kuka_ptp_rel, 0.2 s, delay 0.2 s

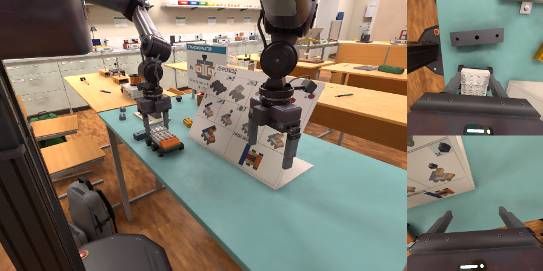R joints 85 59 -106 98 -71 -5 129, 457 -305 133, 0 0 -100, 0 -100 0, 110. L joints 79 32 -120 117 -61 -25 90, 300 112 58, 0 0 -100, 99 16 0, 63. Torso joints 791. Base. Camera 119 -656 402, 39 81 -44, 90 -44 -2

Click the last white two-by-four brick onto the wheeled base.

R: PTP_REL {A1 -0.07, A2 -0.09, A3 -0.03, A4 -0.13, A5 0.08, A6 0.00, A7 -0.04}
L: PTP_REL {A1 0.16, A2 -0.76, A3 -1.25, A4 -0.82, A5 1.38, A6 0.08, A7 -0.26}
L: GRIP(53.2)
